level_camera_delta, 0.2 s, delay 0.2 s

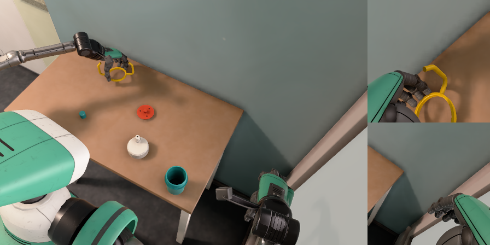R 215 727 229, -3 100 6, 46 -4 89, 91, tips 15 -6 124, 21 99 125, 4 101 125, -12 101 122, -28 100 104. L -217 983 811, 3 99 -13, -62 -8 -78, 71, tips 15 -3 124, 21 -89 125, 4 -90 125, -12 -84 122, -27 -86 109. Base. Camera 1856, 5 86 51, 100 -5 0

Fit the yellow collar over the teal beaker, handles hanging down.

R477510534520495510501t500499500i500500500m500499500r500500500l500500500 L540469450467490495485t500491501i500506500m500502500r500500500 B500500500
